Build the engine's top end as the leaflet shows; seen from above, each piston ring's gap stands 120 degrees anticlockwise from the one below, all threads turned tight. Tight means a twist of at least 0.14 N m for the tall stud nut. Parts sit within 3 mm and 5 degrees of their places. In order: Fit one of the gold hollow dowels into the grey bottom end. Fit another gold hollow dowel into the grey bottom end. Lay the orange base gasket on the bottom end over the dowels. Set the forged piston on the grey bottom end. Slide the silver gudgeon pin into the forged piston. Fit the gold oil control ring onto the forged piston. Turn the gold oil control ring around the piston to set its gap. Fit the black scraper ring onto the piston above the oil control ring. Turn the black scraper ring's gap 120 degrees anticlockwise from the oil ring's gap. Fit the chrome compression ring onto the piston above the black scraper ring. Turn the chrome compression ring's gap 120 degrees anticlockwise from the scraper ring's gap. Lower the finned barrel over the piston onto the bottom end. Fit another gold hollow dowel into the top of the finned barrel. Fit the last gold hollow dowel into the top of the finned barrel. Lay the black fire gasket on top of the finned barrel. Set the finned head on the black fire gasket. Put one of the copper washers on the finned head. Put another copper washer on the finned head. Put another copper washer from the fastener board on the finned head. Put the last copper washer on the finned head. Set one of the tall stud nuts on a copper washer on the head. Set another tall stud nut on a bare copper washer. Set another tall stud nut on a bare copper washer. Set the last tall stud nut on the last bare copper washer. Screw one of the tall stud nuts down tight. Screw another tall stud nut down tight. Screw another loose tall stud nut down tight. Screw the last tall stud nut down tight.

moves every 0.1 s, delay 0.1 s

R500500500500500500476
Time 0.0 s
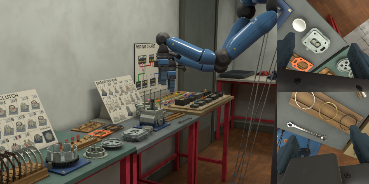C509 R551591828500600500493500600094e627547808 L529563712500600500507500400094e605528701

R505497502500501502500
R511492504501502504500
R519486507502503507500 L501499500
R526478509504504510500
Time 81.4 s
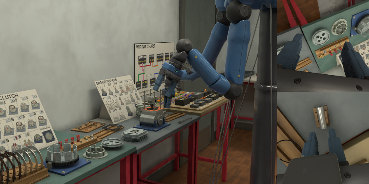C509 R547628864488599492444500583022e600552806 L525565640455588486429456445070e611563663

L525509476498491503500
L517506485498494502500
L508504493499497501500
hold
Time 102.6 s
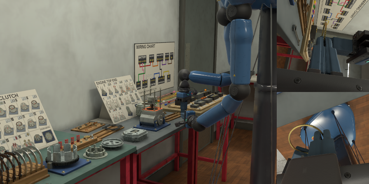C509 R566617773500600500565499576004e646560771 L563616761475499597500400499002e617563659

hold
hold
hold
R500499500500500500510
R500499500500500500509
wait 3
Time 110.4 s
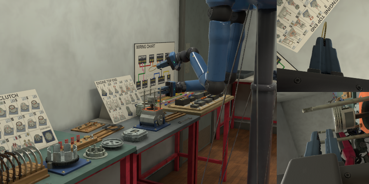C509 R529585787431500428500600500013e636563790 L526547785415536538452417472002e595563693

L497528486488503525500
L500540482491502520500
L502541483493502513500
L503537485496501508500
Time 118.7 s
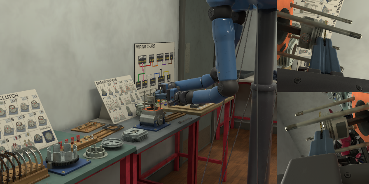C509 R522590782446506416509600502002e621559797 L524590771417506556491400497002e606560670

R498502506 L500502494
R498502506501502500500 L501502494
R498502506 L500503494
R498503506 L500503494
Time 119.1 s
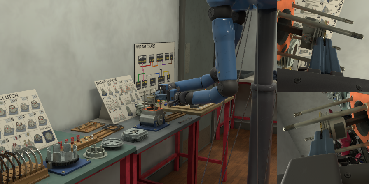C509 R522591782446506416509600502002e621559797 L524591771417506556491400497002e606561670

R499504506 L500504494
R499505506 L500505494
R498506505 L500506494
R498507505 L500507494
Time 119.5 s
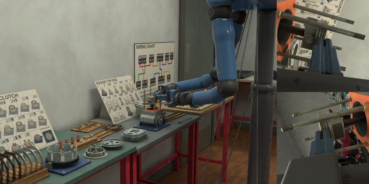C509 R522592782446506416509600501002e620559797 L524592771417506556491400497002e605561671

R498507505501502500500 L499506493499498500500
R497505504 L499504494499499501500
R498502504501502503500 L500503494500498503500
R499502505500502505500 L501502495500498504500
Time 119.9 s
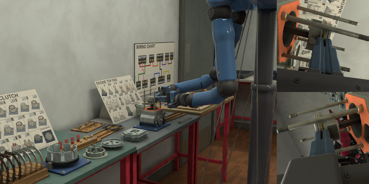C509 R522594782445506416508600501002e620559798 L524594771417506556492400498002e605561671

R499502505500502505500 L501502495499498505500
R499501505500502505500 L500502495499498505500
L500501497500499503500
R500500499500500501500
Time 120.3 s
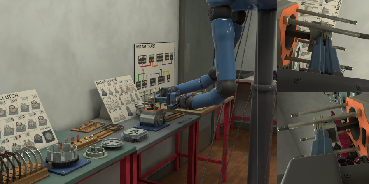C509 R522595783444502417502600501000e619559799 L524595770416501555498400499002e605561672

hold
hold
L500500499500500500500
hold
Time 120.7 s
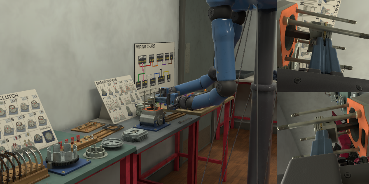C509 R522595784444500417500600501000e618558799 L524595770416500555500400499002e604561672

hold
hold
hold
L500500499500499500510
hold
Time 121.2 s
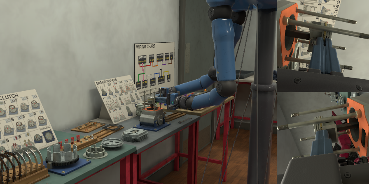C509 R522595783444500417500600501000e618558799 L524595770417500555500400499002e605561672

hold
L500500499500500500500
hold
hold
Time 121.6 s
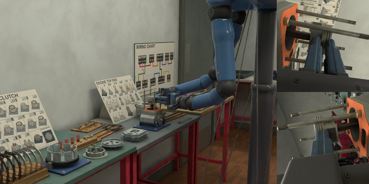C509 R522595783444501417500600501000e618558799 L524595770416500555500400499012e604561672

hold
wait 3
R506500508 L509499494
R510500515500500500540 L516500487501499500500
R510499514500500500540 L512503481504494498500
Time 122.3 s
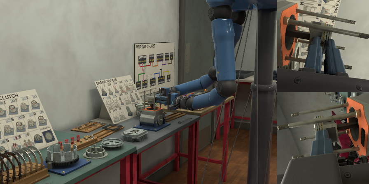C509 R523595785444501417500600501000e619559799 L526595769416500555500400499012e605561671

R507499509500500500540 L504504477508488496500
R503500504500500500540 L496506468513482494500
R500500501500500500540 L490507461517476492500
R500500500500500500540 L487504458519474491500
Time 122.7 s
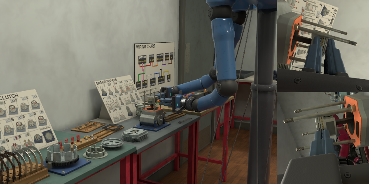C509 R526595789443500417500600501009e620559800 L528597758408499540495401486012e603560667

R500500500500500500540 L487500457520473491500
R500500500500500500534 L488497457520473491500
L489495458521473490500
L490493460521473490500
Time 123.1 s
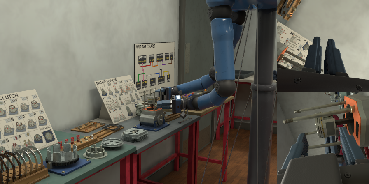C509 R526595789443501418500600501066e620559800 L523597739400506501494411455012e603560668

L490491461521474491500
L490489463523474491500
L491488464524475491500
L492487466524476491500
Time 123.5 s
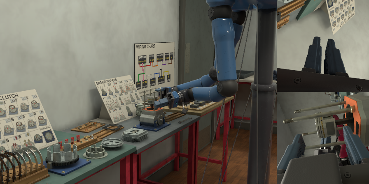C509 R526595789443501418500600501071e620559800 L519594721409526468506431428012e605561670

L493486467524477491500
L493485468526479492500
L492484468527480493500
L492481468527481493500
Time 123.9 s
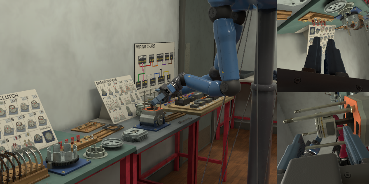C509 R526595789443500418500600501071e620559800 L516588707428553455527461412012e610561673

L492479469528483493500
L493478469529486495500
L493476469528489496500
L495477471525492498500
